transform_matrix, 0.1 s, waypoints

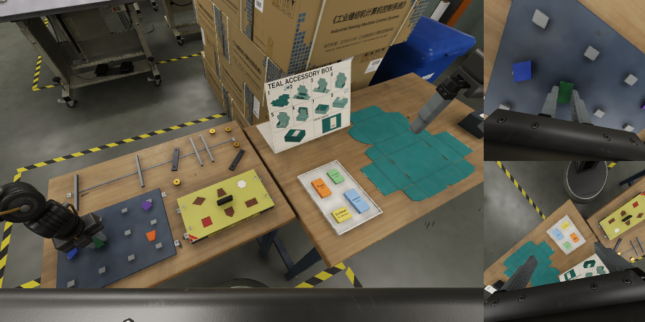R 384 -363 484, 0 0 -100, 0 100 0, 110. L 317 476 20, 1 -1 -100, 67 -74 1, 24. Base. Head 0 54. Camera 124 -1 743, 58 0 -81, 0 -100 0
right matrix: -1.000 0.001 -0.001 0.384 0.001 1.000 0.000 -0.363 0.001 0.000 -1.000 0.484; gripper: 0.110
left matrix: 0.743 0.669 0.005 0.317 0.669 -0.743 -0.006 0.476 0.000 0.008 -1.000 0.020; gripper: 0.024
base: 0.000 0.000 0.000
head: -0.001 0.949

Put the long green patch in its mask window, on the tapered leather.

right matrix: -1.000 0.001 0.001 0.383 0.001 1.000 0.000 -0.362 -0.001 0.000 -1.000 0.484
left matrix: 0.743 0.670 -0.002 0.314 0.670 -0.743 0.004 0.478 0.001 -0.005 -1.000 0.035; gripper: 0.019
base: 0.000 0.000 0.002
head: -0.006 0.947
